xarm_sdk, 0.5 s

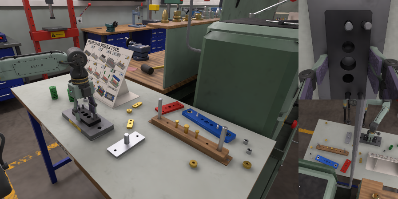R 600 266 45, 0 0 -100, 100 0 0, 58. Base. Camera 287 -396 485, 65 60 -47, 69 -73 2
arm.set_servo_cartesian([600.2, 265.7, 45.1, -179.8, -0.1, 90.2])
arm.set_gripper_position(409)
base.move(0.0, 0.0, 0.0)

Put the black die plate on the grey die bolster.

arm.set_servo_cartesian([600.3, 265.7, 44.9, -180.2, 0.1, 90.2])
arm.set_gripper_position(481)
base.move(-0.2, 0.1, 0.0)
